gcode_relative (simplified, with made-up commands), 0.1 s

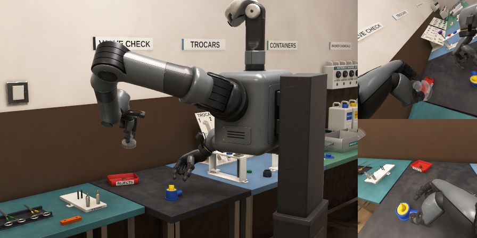R 430 -148 79, 5 63 -78, 95 -27 -16, 21, tips 16 20 123, 26 72 125, 6 44 75, -13 40 67. L 552 22 264, 24 -21 -95, -37 88 -29, 24, tips 16 -26 123, 25 -67 125, 6 -68 124, -14 -43 56. Base. Camera -494 1283 574, 54 -83 -15, -84 -54 -1

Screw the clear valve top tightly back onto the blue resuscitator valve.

T1 G91 G1 X-0.7 Y-1.3 Z-7.4 A2.5 B0.4 C-2.2 S21.1
T2 G91 G1 X0.0 Y0.0 Z0.0 A0.0 B0.0 C0.0 S9.5
